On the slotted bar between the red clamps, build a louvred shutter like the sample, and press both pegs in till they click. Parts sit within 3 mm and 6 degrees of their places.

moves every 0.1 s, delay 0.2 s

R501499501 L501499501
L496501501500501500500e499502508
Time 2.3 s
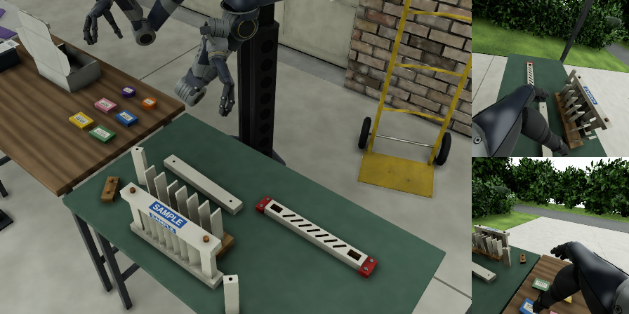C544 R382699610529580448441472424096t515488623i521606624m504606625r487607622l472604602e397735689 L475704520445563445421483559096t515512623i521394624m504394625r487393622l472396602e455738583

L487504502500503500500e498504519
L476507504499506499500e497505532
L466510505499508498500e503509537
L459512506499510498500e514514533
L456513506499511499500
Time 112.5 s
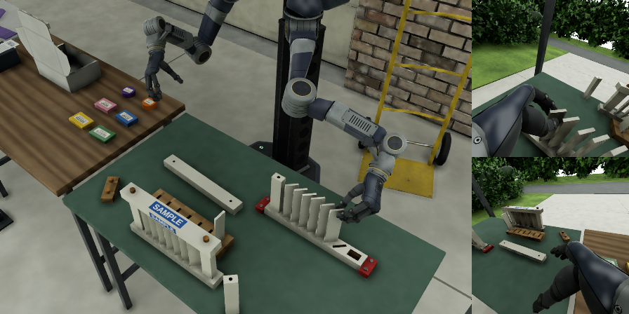C544 R436733579553577463443500418096t515488623i521606624m504606625r487607622l472604602e456747668 L568744444424564487486504599010t515466625i524441626m506441626r490458560l478460555e543699517

Lr499500502l500500502
hold
Ll500499501
Lt500506500i500493500m500493500r500499501l500499501
hold
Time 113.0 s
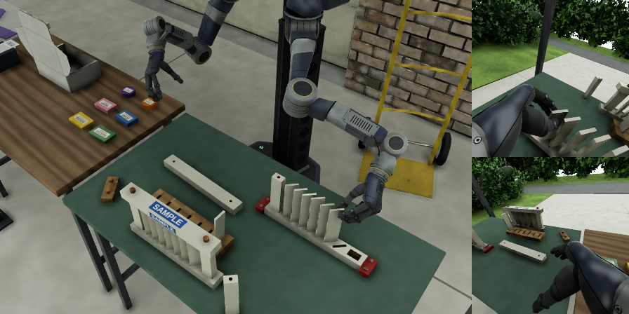C544 R436733579553577463443500418096t515488623i521606624m504606625r487607622l472604602e456747668 L569744444424564487486504599010t515466625i524441626m506441626r490461565l479462559e544699517

hold
Lm500498500
hold
hold
L503495502e503495498
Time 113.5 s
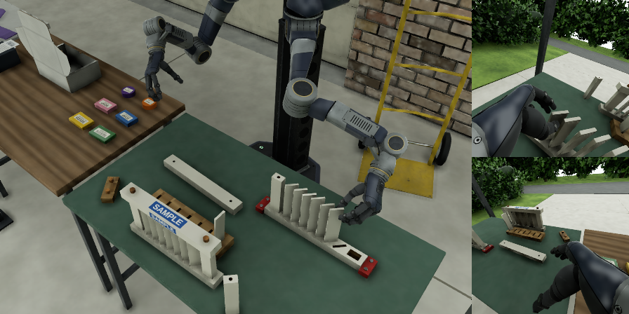C544 R436733579553577463443500418096t515488623i521606624m504606625r487607622l472604602e456747668 L569744444424564487486504599022t515471625i524435626m507434626r490460566l478461560e544699517

L509488502
L513480503
L514474503
L508473503
L497476502499498500500
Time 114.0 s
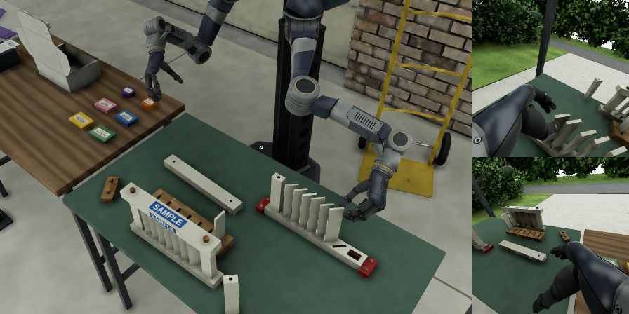C544 R436733579553577463443500418096t515488623i521606624m504606625r487607622l472604602e456747668 L572740444424564487486504599022t515471625i524434626m507434626r490460566l478461560e546697516

L484481503500496500500
L474484504500494500500e462489505
L464488505499491500500
L455492506499489500500
L450496507500488500500
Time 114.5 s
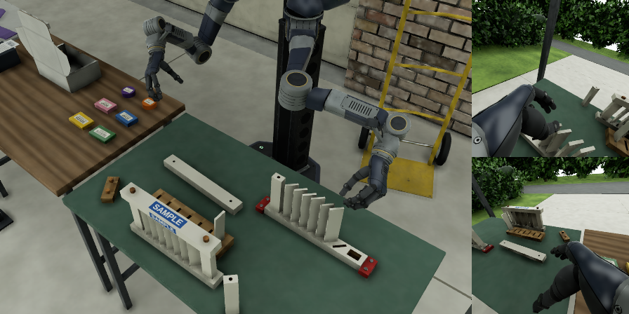C544 R436733579553577463443500418096t515488623i521606624m504606625r487607622l472604602e456747668 L568729445425564482480504598022t515471625i524434626m507434626r490460566l478461560e537691517

L448499508500487500500e437495534
L448502508499487500500e441495540
L448505508499487500500e448497544
L449508508500488500500e454498547
L449509507500488500500e460497549
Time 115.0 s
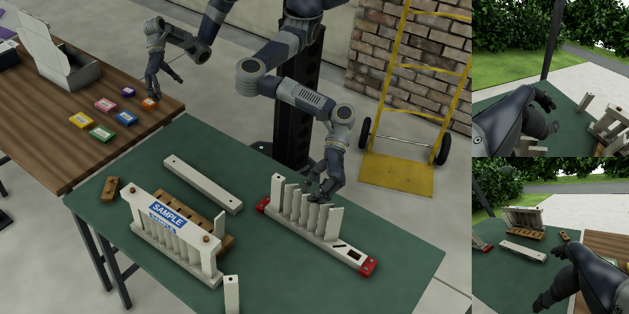C544 R436733579553577463443500418096t515488623i521606624m504606625r487607622l472604602e456747668 L542727447432563464458506591022t515471625i524434626m507434626r490460566l478461560e504689532

L448510506499487500500e467496549
L448510507499487500500
L449510507499487500500
L450511506500487499500
L452510505500488499500
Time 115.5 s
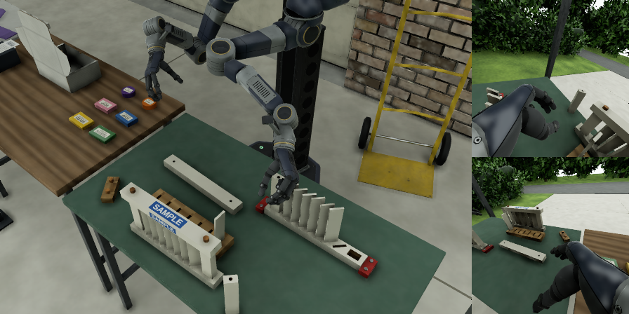C544 R436733579553577463443500418096t515488623i521606624m504606625r487607622l472604602e456747668 L514733450442563448438507578022t515471625i524434626m507434626r490460566l478461560e484686558

L457509505499489500500
L466507504499491500500
L476505503500493499500
L487503502500496499500
L496501501500498500500
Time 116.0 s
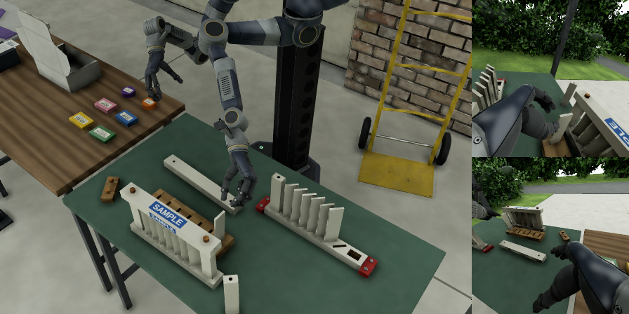C544 R436733580553576463443500418096t515488623i521606624m504606625r487607622l472604602e456747668 L490738452454562437423507563022t515471625i524434626m507434626r490460566l478461560e480677570

hold
hold
hold
L501499501
hold
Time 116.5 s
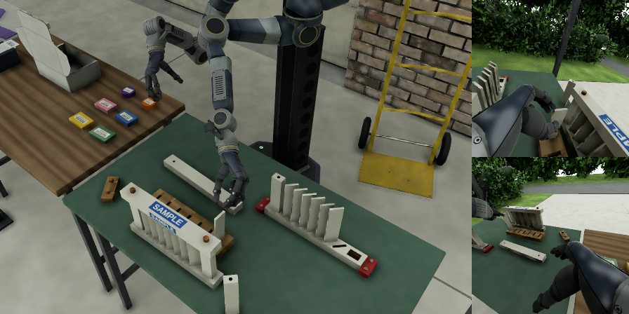C544 R436733580553576463443500418096t515488623i521606624m504606625r487607622l472604602e456747668 L486739452457563435420508560022t515471625i524434626m507434626r490460566l478461560e480674570

hold
hold
hold
L502500500
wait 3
L504500497502500503500t500501500i500499500m500499500
L507501494504500505500
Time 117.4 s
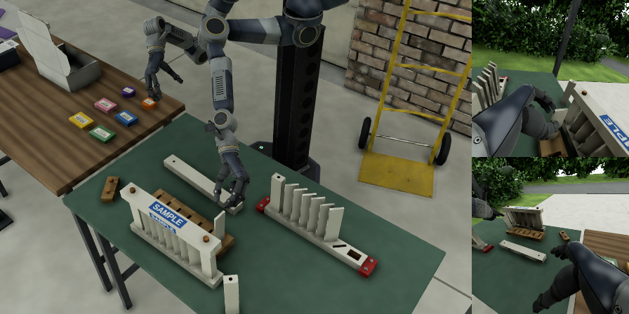C544 R436733580553576463443500418096t515488623i521606624m504606625r487607622l472604602e456747668 L486739452457563435420508560022t515471625i524434626m507434626r490460566l478461560e480675570

L508502492505500506500
L506503492505500506500
L501507492503500504500
L496510491501500502500
L495512491
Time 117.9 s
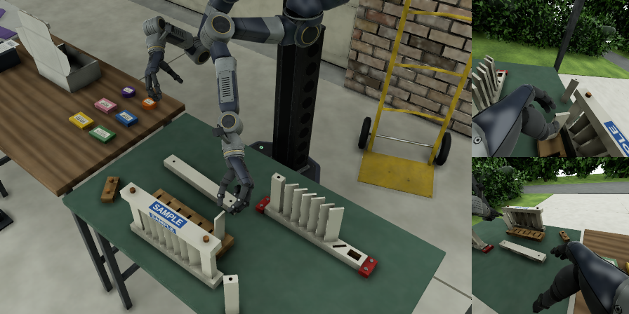C544 R436733580553577463443500418096t515488623i521606624m504606625r487607622l472604602e456747668 L489741448451563439420496560024t515472625i524434626m507433626r490460566l478461560e483669562

L495511493
L497506497
hold
hold
hold
